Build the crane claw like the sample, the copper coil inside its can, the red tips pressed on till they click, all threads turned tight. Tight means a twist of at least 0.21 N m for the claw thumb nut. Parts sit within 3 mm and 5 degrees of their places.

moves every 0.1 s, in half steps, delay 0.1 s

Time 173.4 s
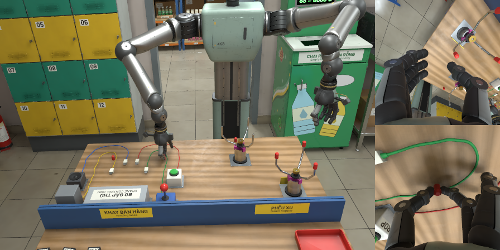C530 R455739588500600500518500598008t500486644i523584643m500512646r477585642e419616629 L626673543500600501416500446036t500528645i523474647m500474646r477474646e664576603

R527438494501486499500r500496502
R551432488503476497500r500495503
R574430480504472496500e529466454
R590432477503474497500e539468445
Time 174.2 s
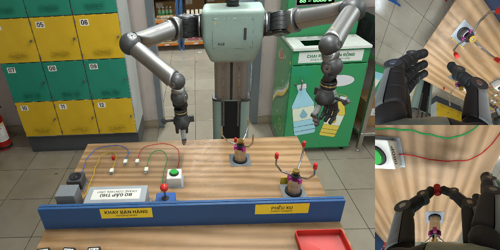C530 R484711580502600503487497599008t500487644i523583643m500512646r477579645e429603615 L626673543500600501416500446036t500528645i523474647m500474646r477474646e664577603

R603446476501482499500
R606448476501482499500
R606448476501484499500
R607450475500484500500e597472452
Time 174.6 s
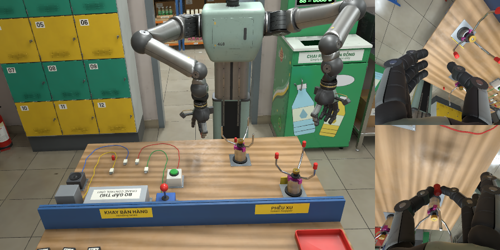C530 R510698573502600504472496596008t500487644i523583643m500512646r477579645e449597601 L626673543500600501416500446036t500528645i523474647m500474646r477474646e664577603

R609452476500482500500e605454458
R606454476500482500500e610452466
R604456477501482501500e610464475
R607458478501482501500
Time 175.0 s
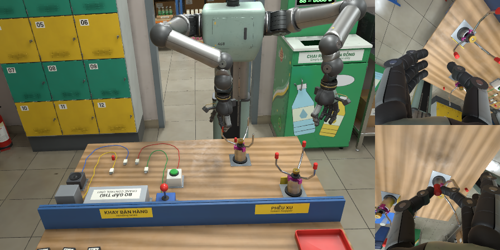C530 R534688567500600505459495591008t500487644i523583643m500512646r477579645e473588593 L627673543500600501416500446036t500528645i523474647m500474646r477474646e664576603

R606464479499480501500
R603470479499478501500e626470501
R584488482500482503500e616478508
R563510488499486501500
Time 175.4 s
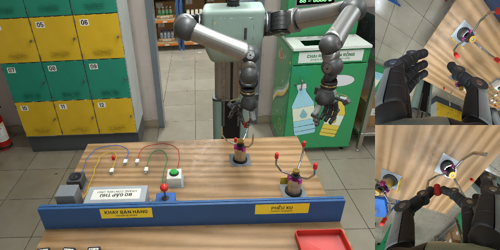C530 R557682562497600506446494584008t500487644i523583643m500512646r477578645e499583592 L627673543500600500416500446036t500528645i523474647m500474646r477474646e664576603

R531524496
R508520500
R496514501500500500500
hold
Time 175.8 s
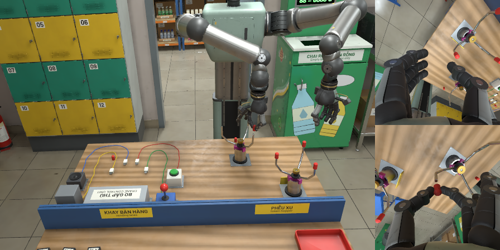C530 R561687561497600505444494582008t500487644i523583643m500512646r477578645e504586593 L626673543500600501416500446036t500528645i523474647m500474646r477474646e664576603

hold
hold
hold
hold
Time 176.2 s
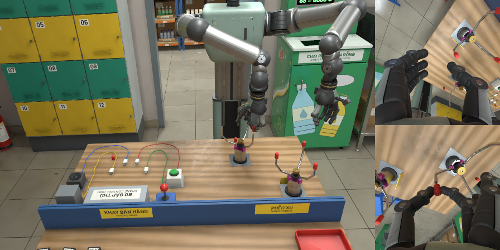C530 R561687561497600505443494582008t500487644i523583643m500512646r477578645e504586593 L627673543500600501416500446036t500528645i523474647m500474646r477474646e664577603

hold
R494498503
hold
hold
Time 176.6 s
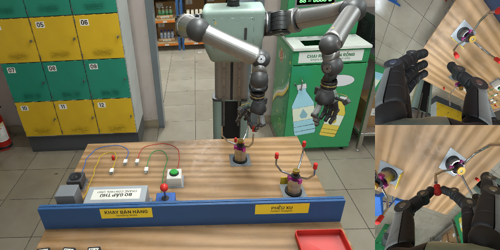C530 R561687561497600505444494582008t500487644i523583643m500512646r477578645e504586592 L627673543500600501416500446036t500528645i523474647m500474646r477474646e664576603

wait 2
R497502503500500503500
R499504501501500504500
R500506500504500504500
R500508500504500504500
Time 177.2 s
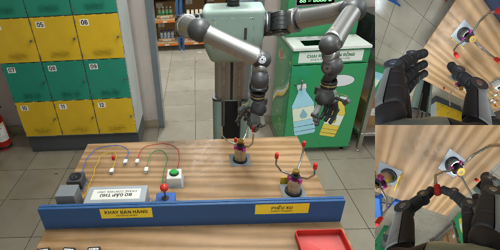C530 R561688561494600506444492582008t500487644i523583643m500512646r477578645e507587593 L627673543500600501416500446036t500528645i523474647m500474646r477474646e664576603

R499508501501500504500
R497508503
R497508503501500501500
R497508503
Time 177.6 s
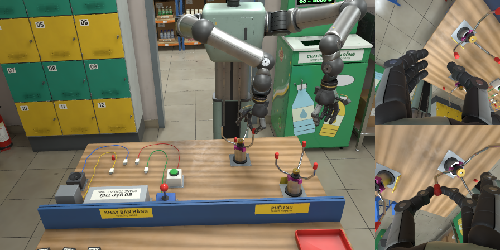C530 R561690560492599508444489582008t500487644i523583643m500512646r477578645e510589593 L627673543500600501416500446036t500528645i523474647m500474646r477474646e664576603

R497508503
R497508503
R497508503
R497510503
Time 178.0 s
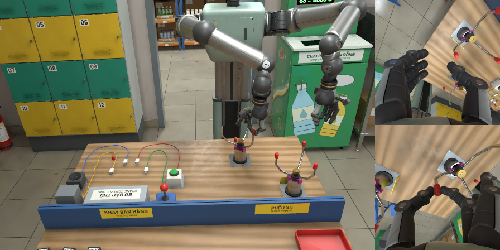C530 R561692560492599508444488582007t500487644i523583643m500512646r477578645e511590593 L627673543500600501416500446036t500528645i523474647m500474646r477474646e664576603

R497512506
R495512507
R495512507
R497508506
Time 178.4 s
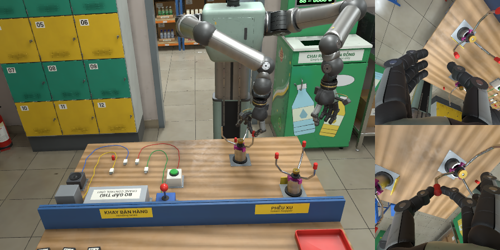C530 R561693560492599508444489582007t500487644i523583643m500512646r477578645e511591593 L627673543500600500416500446036t500528645i523474647m500474646r477474646e664576603

hold
hold
Rt500513494m500477489r500500499
R497502506t500505498m500492497r500500499
Rt500499500m500500501r500501500
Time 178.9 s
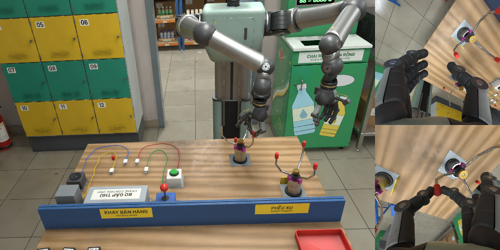C530 R561694560492599508444488582008t500486644i523583643m500512646r477578645e511591593 L627673543500600500416500446036t500528645i523474647m500474646r477474646e664576603

Rm500501500r500501500
Rt500499500
R497502506m500500499
Rt500498500m500502500
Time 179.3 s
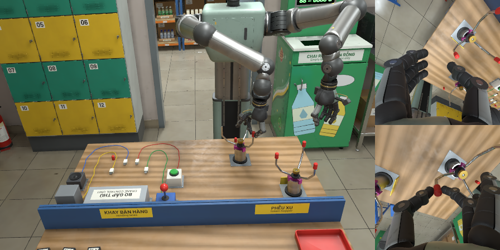C530 R561694560491599508444488582012t500484644i523583643m500514646r477579645e511591593 L627673543500600501416500446036t500528645i523474647m500474646r477474646e664576603

R498496504m500502500
R498486504t500498500
R497476503499500499500t500499501i500519486m500499500r500524484
R496472504492500494500t500502501m500496500
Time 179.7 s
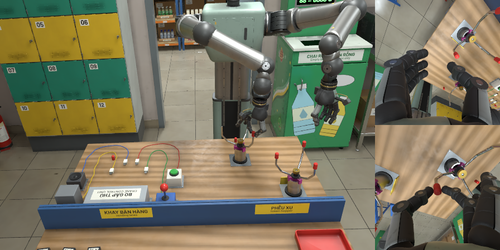C530 R561692560492599508444489582015t500483644i523587641m500516646r477584643e510590593 L627673543500600501416500446036t500528645i523474647m500474646r477474646e664576603

R497470506486500491500
R497478506490500493500t500504500m500496500
R497490503t500504500m500496500
R499498501t500504500m500496500 L500498503
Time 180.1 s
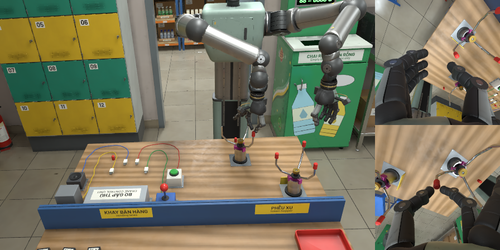C530 R561688561497600502443497582007t500486645i523602630m500511646r477602630e503586592 L626673543500600500416500446036t500528645i523474647m500474646r477474646e664576603

Rt500504500m500496500
R498504504t500504500m500496500
R496506504t500504500m500496500
R496508504t500504500
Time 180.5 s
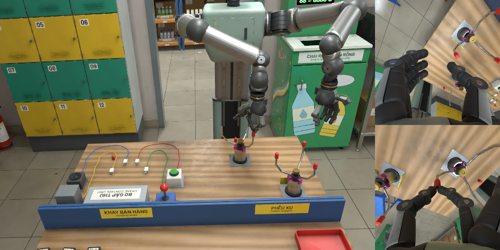C530 R561689561496600502443496582000t500490645i523602629m500507646r477602629e504587592 L627673543500600501416500446036t500528645i523474647m500474646r477474646e664576603

R497512503t500502500m500501500
R498516504t500505498i500498501m500493497r500499501
R497520506i500496503r500498502
R496520504t500503498i500496504m500491496r500497503
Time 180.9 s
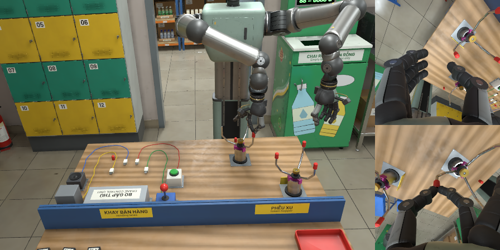C530 R561690560497600501444497582000t500491644i523600631m500508647r477602630e504588592 L627673543500600500416500446036t500528645i523474647m500474646r477474646e664576603

R494520505i500498502
Ri500496503r500498502
Rt500504499i500499501
hold
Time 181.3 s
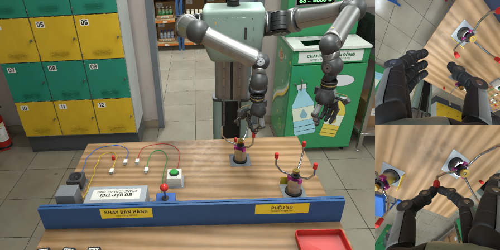C530 R561690560497600501444497582000t500491643i523595636m500507646r477599632e504588592 L627673543500600500416500446036t500528645i523474647m500474646r477474646e664576603

hold
R496518504
R496520504
R495520507
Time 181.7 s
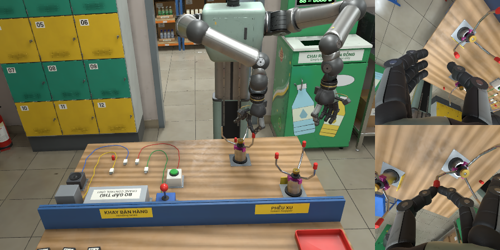C530 R561691560497600501444497582000t500491643i523598633m500507646r477599633e504588592 L627673543500600500416500446036t500528645i523474647m500474646r477474646e664577603

R494516505
hold
hold
hold
R496510504t500502500m500495499
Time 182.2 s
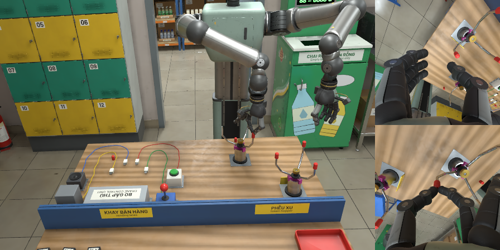C530 R561691561497600501444497582000t500492643i523598633m500508646r477599633e504588592 L627673543500600500416500446036t500528645i523474647m500474646r477474646e664577603

R496502504t500499500m500499500
R497494503m500501500
R499484501
R500478503t500498500m500501500
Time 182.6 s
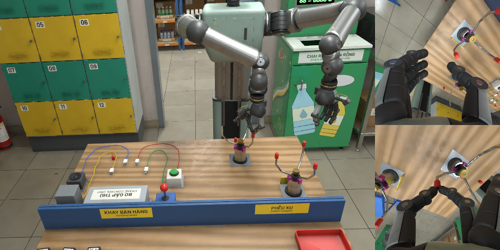C530 R561690560496600502444496582001t500491643i523598633m500510647r477599633e504587592 L627673543500600501416500446036t500528645i523474647m500474646r477474646e664577603

R497472506t500498500m500501500
R486464508t500493501i500502498m500506500r500502498
R469456507t500489501i500503497m500510500r500503497
R437474514499508499500t500489501i500503497m500510500
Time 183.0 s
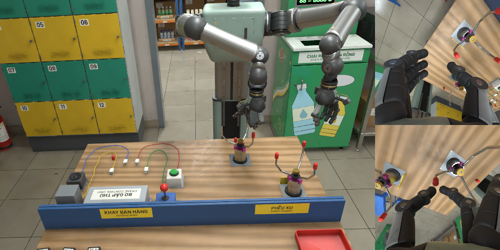C530 R558682561496600502443497582011t500485644i523598633m500514646r477598633e499582593 L627673543500600500416500446036t500528645i523474647m500474646r477474646e664576603

R407500520499514499500t500492501i500504496r500504496
R387518525499516499500i500504496e398502501
R383526526499514499500r500503498e395502510
R383528526500512500500
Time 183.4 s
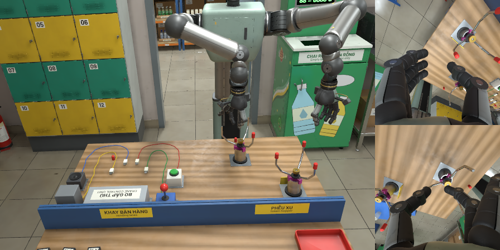C530 R539684565498600500452498588025t500478645i523598633m500521647r477598633e482581593 L626673543500600501416500446036t500528645i523474647m500474646r477474646e664576603

R387528525500512500500r500504496
R384528525500512500500i500504496r500503497
R383530526500510500500
R381530525500510500500
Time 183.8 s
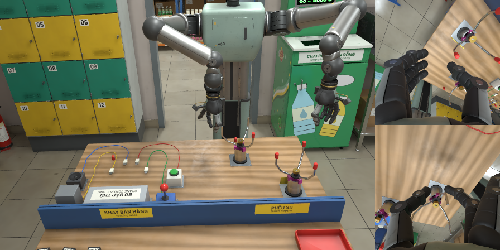C530 R510691571498600500460499592026t500478645i523597634m500521647r477602630e454584600 L627673543500600501416500446036t500528645i523474647m500474646r477474646e664576603

R381530525500510500500e410514547
R384530525500510500500e419512550
R383530523500510500500i500504497e421514556
R383530523499510499500e421532565
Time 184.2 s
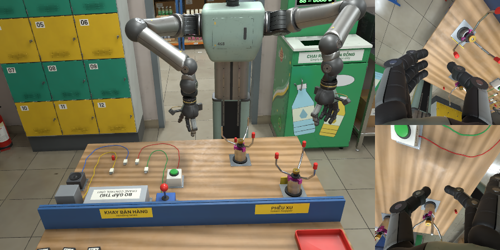C530 R485698576499600501468499595026t500478645i523598634m500521647r477602629e435587612 L627673543500600501416500446036t500528645i523474647m500474646r477474646e664576603

R383530523500510500500e418552573
R383530523499510501500i500504496e428552575
R384530522499508501500e440536574
R386530524500508500500i500504497e450532570
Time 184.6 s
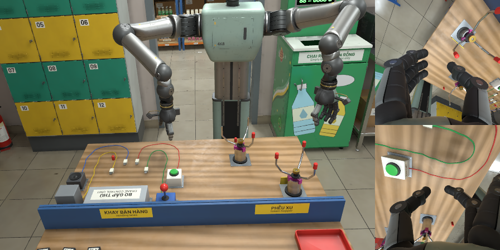C530 R462704580499600500474500596026t500478645i523600632m500521647r477602629e421595625 L626673543500600500416500446036t500528645i523474647m500474646r477474646e664576603

R386528524500510500500i500503498e459526568
R384528522499510501500i500503497
R386530524499510501500
R384528522499510501500i500502498
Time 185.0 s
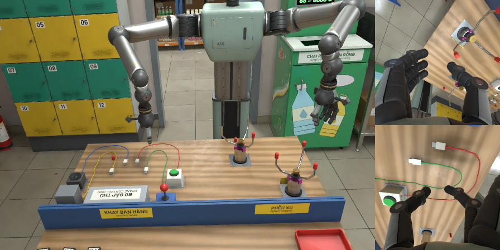C530 R433712585500600500482500598026t500478645i523600631m500521647r477602629e410602644 L626673543500600500416500446036t500528645i523474647m500474646r477474646e664576603

R386530521500510500500e486524538 Le496502496
R387530522500512500500e490522528
R387532522499512501500
R390534520499514501500
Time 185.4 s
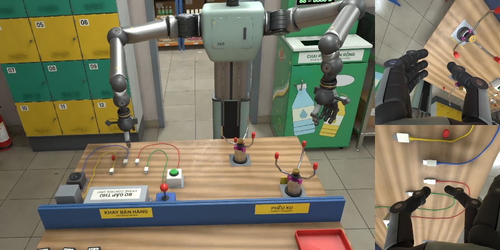C530 R411718589500600500489500599026t500478645i523601631m500521647r477602629e407605651 L626673543500600500416500446036t500528645i523474647m500474646r477474646e664577603

R399536520499514501500
R416540515499512501500
R440544512500510500500
R470538506
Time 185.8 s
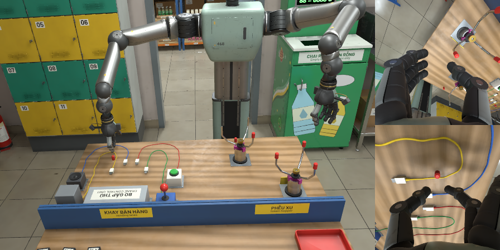C530 R389729593501600500499500600026t500478645i523601630m500521647r477602629e408611649 L626673543500600500416500446036t500528645i523474647m500474646r477474646e664576603

R493526504
R504510502
hold
hold
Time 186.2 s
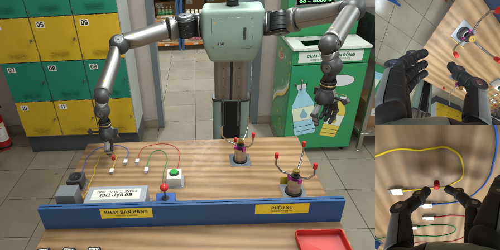C530 R388733593501600500500500600026t500478645i523601630m500521647r477602629e409613648 L626673543500600501416500446036t500528645i523474647m500474646r477474646e664576603

hold
R501498501
hold
R504498502
R506498500
hold
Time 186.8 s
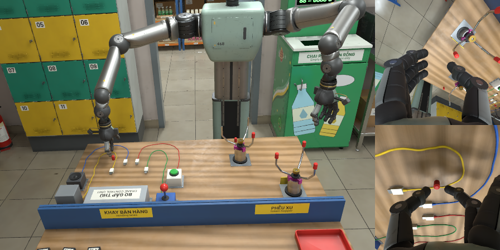C530 R388733593500600500500500600026t500478645i523601630m500521647r477602629e409613648 L626673543500600501416500446036t500528645i523474647m500474646r477474646e664576603

hold
hold
R506506503
R508516503500500503500
